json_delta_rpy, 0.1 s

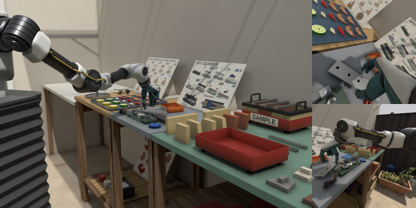R 680 -355 49, 0 0 -100, 99 -14 0, 55, tips 15 12 124, 24 82 126, 7 82 125, -10 40 66, -21 39 60. Base. Camera -783 -1009 386, 90 38 -20, 38 -92 -1

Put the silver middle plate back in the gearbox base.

{"arm": {"position": {"x": 0.5, "y": -0.2, "z": -9.2}, "grip": 0.51, "thumb": {"thumb_x": 0.0, "thumb_y": 5.0, "thumb_z": 0.0}, "index": {"index_x": 0.0, "index_y": -5.2, "index_z": 0.0}, "middle": {"middle_x": 0.0, "middle_y": -5.1, "middle_z": 0.0}}}
